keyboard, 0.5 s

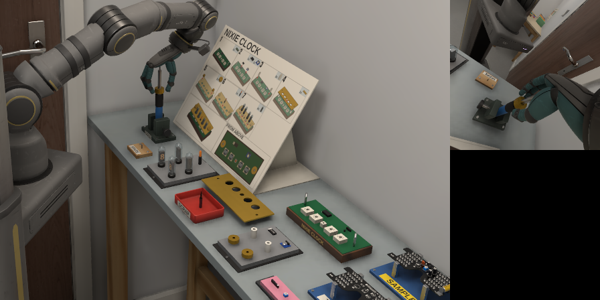R -125 723 1721, 0 100 0, -96 0 -26, 29, tips 12 18 104, 20 59 105, 6 60 105. Camera 1659, 3 46 89, 100 -6 0

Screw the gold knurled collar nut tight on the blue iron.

> x14 thumb 0 7 0 index -1 -8 0 middle 0 -8 0
